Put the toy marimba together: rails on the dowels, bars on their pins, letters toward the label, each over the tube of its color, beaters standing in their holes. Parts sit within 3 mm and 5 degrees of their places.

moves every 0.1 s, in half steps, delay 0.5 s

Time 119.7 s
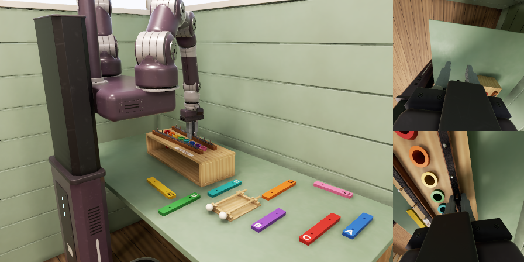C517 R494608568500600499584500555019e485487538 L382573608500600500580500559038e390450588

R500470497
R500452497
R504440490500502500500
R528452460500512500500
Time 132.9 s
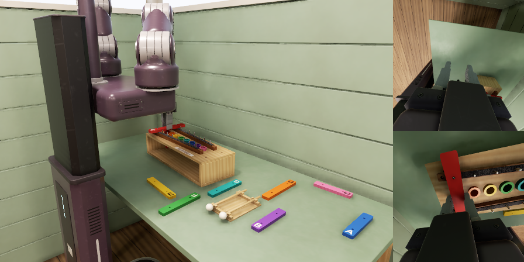C517 R465603590501600501560500420037e465491545 L382573608500600500580500559038e390449588

R533446468
R558458448
R575476434500498500515
R581492428
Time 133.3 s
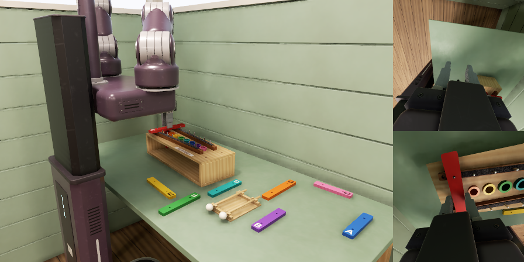C517 R465598589501600501560500420032e465488544 L382573608500600500580500559038e390449588

R581502428
R582508427499498499500
R582510427
R582508427499498499500
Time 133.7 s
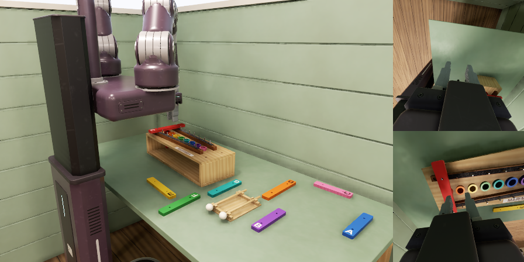C517 R478590578500600502561501421032e472476538 L382573608500600500580500559038e390449588

R582508427
R582508427499498499500
R582510424
R582508427499498499500
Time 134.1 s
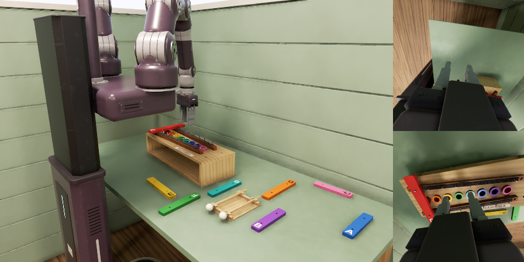C517 R493592565500600501561501421047e484473532 L382573608500600500580500559038e390450588

R582508427
R582508424497498497500
R581508426
R582508427499498499500
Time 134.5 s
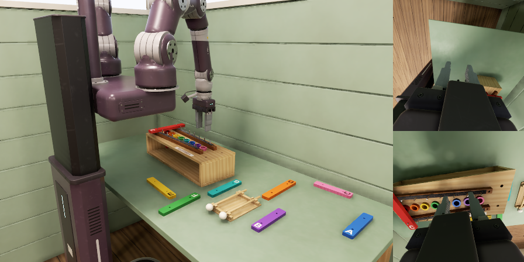C517 R511594550499600501563501422047e497472525 L382573608500600500580500559038e390450588

R584508426
R581510426
R582510427499498499500
R584508426
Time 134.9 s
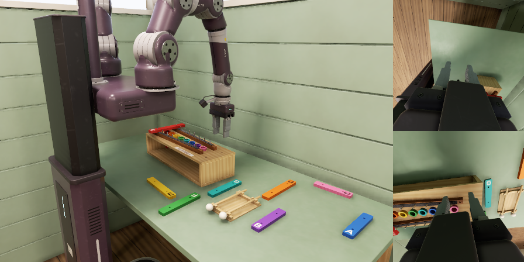C517 R530596533499600501564501423047e510473516 L382573608500600500580500559038e390450588

R584508426497498497500
R581510426
R580516427499498499500
R578524428499498499500
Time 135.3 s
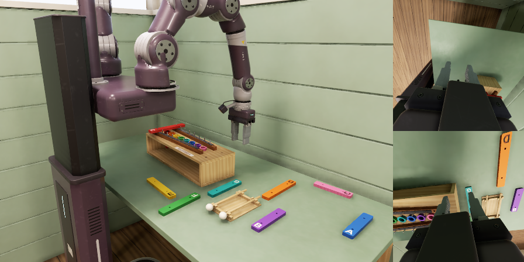C517 R545598520499600501565502424047e522476505 L382573608500600500580500559038e390450588

R568542438
R552568453
R532584472
R513588488
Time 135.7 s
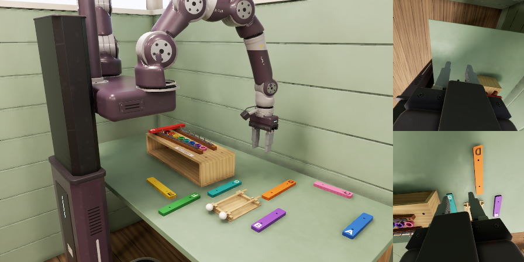C517 R565601503499600501566501425047e531481494 L382573608500600500580500559038e390450588

R503574494
R499552499
R499528499
R499510499
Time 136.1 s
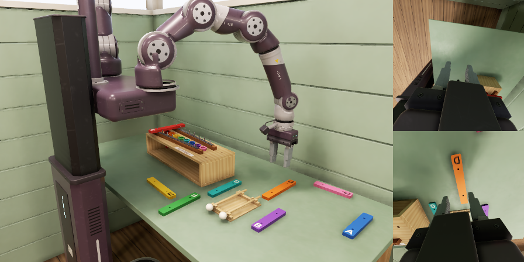C517 R574614495498600500566501425047e539496488 L382573608500600500580500559038e390450588

hold
hold
hold
R499514499500498500500
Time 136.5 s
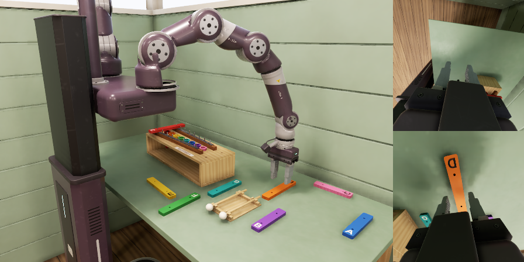C517 R574626494499600500566501425047e541507488 L382573608500600500580500559038e390450588

R500528500
R500534500
R499530499500500497500
R499518499
hold
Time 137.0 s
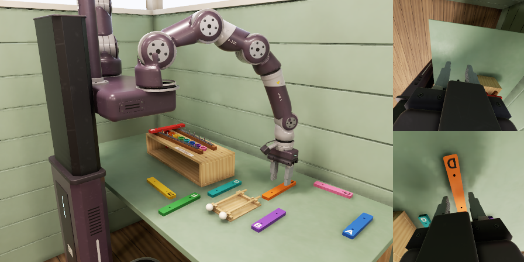C517 R574627494499600500567500425047e541509488 L382573608500600500580500559038e390450588

hold
R499498499500500500460
R499498499500500500460
R500498500500500500465
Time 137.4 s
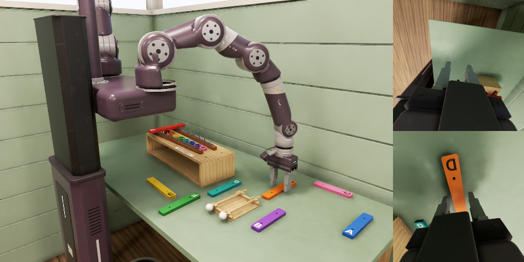C517 R574633494500600500567500426047e541515489 L382573608500600500580500559038e390450588

hold
hold
hold
R500486497
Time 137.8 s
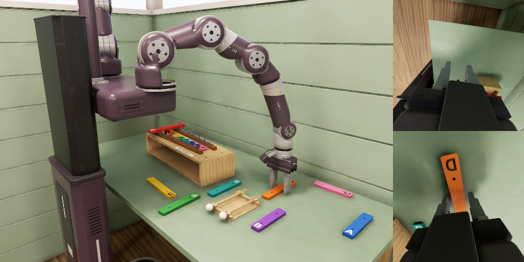C517 R574633494500600500567500426029e541515489 L382573608500600500580500559038e390450588

R497474503501496499500
R489470527500478500500
R480474555499458501500
R471472577499442501500
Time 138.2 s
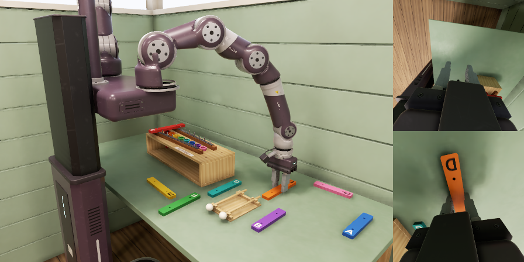C517 R574633494500600500567500426029e541515489 L382573608500600500580500559038e390450588

R468468591500432500500
R465466594501428501500
R462466594501426501500
R458466592501424501500
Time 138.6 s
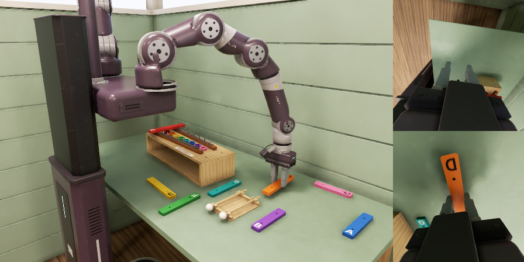C517 R573628500500600499578499437029e539510493 L382573608500600500580500559038e390450588

R455466589501424501500
R454466588501426501500
R453466587500426500500
R449466582500426500500
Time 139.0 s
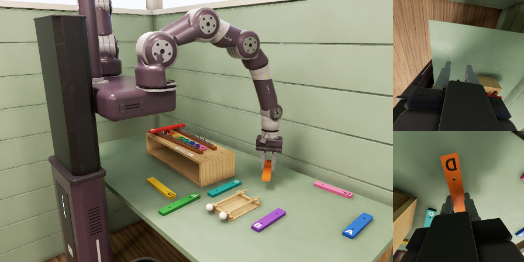C517 R566621520501600499599499485029e534503506 L382573608500600500580500559038e390450588

R446464579501426501500
R444466578501426501500
R443466576501424501500
R440466574501424501500
